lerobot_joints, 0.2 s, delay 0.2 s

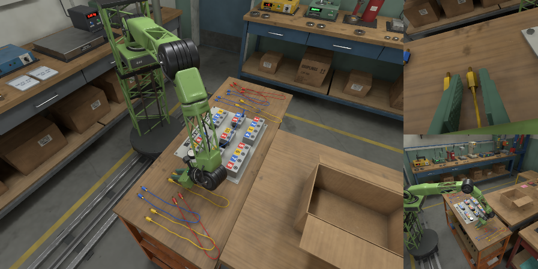R joints 7 76 72 -29 84 -18, 836 -210 11, -74 -39 -55, -47 88 0, 26. Torso joints 816. Base. Camera 1379 -407 883, -57 37 -73, 55 83 0
{"j1.pos": 6.9, "j2.pos": 76.5, "j3.pos": 72.1, "j4.pos": -28.7, "j5.pos": 83.6, "j6.pos": -17.7, "grip.pos": 25, "t1.pos": 815.6, "forward.pos": 0.0, "left.pos": 0.0, "turn_left.pos": 0.0}

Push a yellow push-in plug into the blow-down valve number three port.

{"j1.pos": 6.9, "j2.pos": 76.6, "j3.pos": 72.0, "j4.pos": -28.7, "j5.pos": 83.6, "j6.pos": -17.7, "grip.pos": 0, "t1.pos": 815.6, "forward.pos": 0.1, "left.pos": -0.1, "turn_left.pos": 0.0}
